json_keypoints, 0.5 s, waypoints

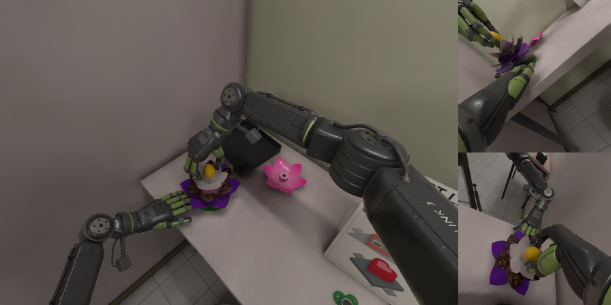R 466 116 911, 0 -1 -100, -58 82 -1, 44, tips 15 17 124, 24 76 126, 6 75 125, -10 40 60, -22 39 54. L 369 213 747, 22 -26 -94, -61 71 -35, 30, tips 56 -104 74, 27 -144 96, 5 -153 102, -17 -145 97, -40 -123 85. Base. Head 7 49. Camera 98 11 1418, 66 8 -75, 12 -99 0
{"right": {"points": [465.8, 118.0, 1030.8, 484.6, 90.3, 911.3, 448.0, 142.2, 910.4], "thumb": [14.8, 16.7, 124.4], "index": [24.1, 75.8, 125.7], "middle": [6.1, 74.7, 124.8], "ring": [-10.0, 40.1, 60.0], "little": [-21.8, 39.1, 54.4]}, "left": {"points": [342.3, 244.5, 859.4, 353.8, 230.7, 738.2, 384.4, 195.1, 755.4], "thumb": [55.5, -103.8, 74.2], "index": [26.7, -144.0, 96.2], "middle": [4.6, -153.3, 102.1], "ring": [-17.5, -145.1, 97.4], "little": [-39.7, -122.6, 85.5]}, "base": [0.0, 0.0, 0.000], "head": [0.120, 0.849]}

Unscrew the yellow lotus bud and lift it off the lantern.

{"right": {"points": [467.2, 116.1, 1030.2, 460.3, 83.6, 910.6, 473.2, 146.1, 909.9], "thumb": [15.0, 17.1, 124.2], "index": [24.1, 76.0, 125.7], "middle": [6.1, 75.7, 125.8], "ring": [-9.9, 40.2, 65.2], "little": [-21.6, 39.4, 58.4]}, "left": {"points": [343.9, 241.8, 852.0, 354.6, 226.8, 732.1, 376.6, 201.4, 742.4], "thumb": [54.8, -104.3, 74.1], "index": [26.7, -144.0, 96.3], "middle": [2.5, -132.3, 119.3], "ring": [-17.4, -145.0, 96.1], "little": [-39.8, -122.6, 85.4]}, "base": [0.7, 0.2, 0.000]}
